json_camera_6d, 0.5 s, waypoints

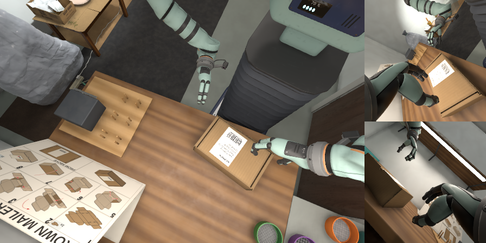R 72 -81 649, -14 92 35, -14 34 -93, 44, tips 12 11 105, 18 68 105, 4 68 106. L 227 90 471, -5 44 90, 87 46 -18, 50, tips 13 -8 104, 18 -71 105, 3 -70 105. Base. Camera 662, -2 -34 -94
{"right": {"position": [0.072, -0.081, 0.649], "rotation": [0.980, 0.182, -0.085, -0.143, 0.335, -0.931], "gripper": 0.044, "thumb": [0.012, 0.011, 0.105], "index": [0.018, 0.068, 0.105], "middle": [0.004, 0.068, 0.106]}, "left": {"position": [0.227, 0.090, 0.471], "rotation": [0.488, -0.775, 0.402, 0.872, 0.456, -0.179], "gripper": 0.050, "thumb": [0.013, -0.008, 0.104], "index": [0.018, -0.071, 0.105], "middle": [0.003, -0.070, 0.105]}, "base": [0.000, 0.000, 0.000]}

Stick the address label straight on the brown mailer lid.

{"right": {"position": [0.072, -0.081, 0.649], "rotation": [0.979, 0.183, -0.085, -0.144, 0.336, -0.931], "gripper": 0.045, "thumb": [0.013, 0.011, 0.105], "index": [0.018, 0.068, 0.105], "middle": [0.004, 0.068, 0.106]}, "left": {"position": [0.235, 0.091, 0.466], "rotation": [0.489, -0.778, 0.395, 0.871, 0.456, -0.182], "gripper": 0.050, "thumb": [0.013, -0.008, 0.104], "index": [0.018, -0.072, 0.105], "middle": [0.003, -0.071, 0.105]}, "base": [0.000, 0.000, 0.000]}
